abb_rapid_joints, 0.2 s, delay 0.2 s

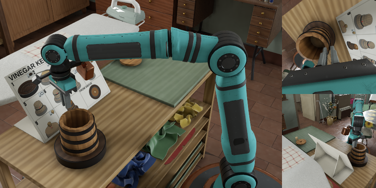R joints -35 9 86 1 86 135, 624 398 190, -2 0 -100, 99 -17 -2, 12. Camera -172 965 938, 49 -63 -60, -79 -62 0
MoveAbsJ [-35.1,9.1,85.9,0.7,85.5,134.8], vmax, fine, tool0;
g_MoveTo 11.8;

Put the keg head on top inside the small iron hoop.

MoveAbsJ [-28.0,6.8,87.2,0.7,86.3,130.0], vmax, fine, tool0;
g_MoveTo 51.8;
